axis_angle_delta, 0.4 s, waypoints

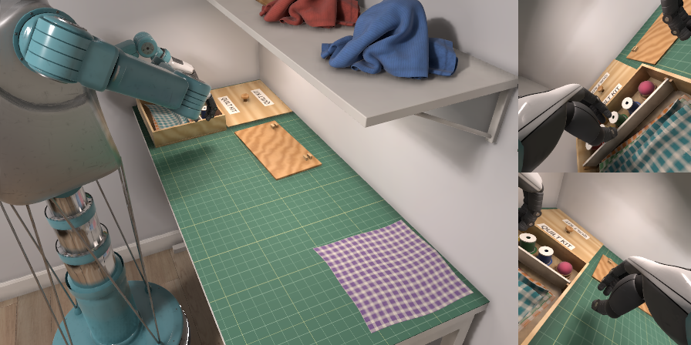R 475 38 907, 7 8 -99, 94 -35 4, 20, tips 15 29 124, 21 64 126, 4 64 125. L 546 229 907, 7 8 -99, -94 35 -4, 20, tips 15 -30 124, 21 -64 126, 4 -64 125. Base. Camera -181 -1029 1587, 51 62 -59, 75 -66 -4

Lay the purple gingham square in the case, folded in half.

right position: 0.0 -0.1 0.0; rotation: 0.96 0.24 0.14 0.1; gripper: 2.1; thumb: 0.0 0.0 0.0; index: 0.0 0.0 0.0; middle: 0.0 0.0 0.0
left position: 0.0 -0.1 0.0; rotation: 0.98 0.20 0.09 0.1; gripper: 2.0; thumb: 0.0 0.0 0.0; index: 0.0 0.0 0.0; middle: 0.0 0.0 0.0
base: -0.3 -10.5 -3.8
